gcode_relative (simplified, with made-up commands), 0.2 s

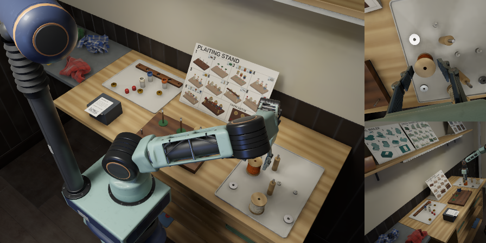R 474 -228 71, 0 0 -100, 7 -100 0, 72. Base. Camera -345 -496 1103, 56 43 -71, 60 -80 -1

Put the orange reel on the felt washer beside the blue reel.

G91 G1 X0.1 Y0.1 Z0.7 A0.0 B0.0 C0.0 S51.9
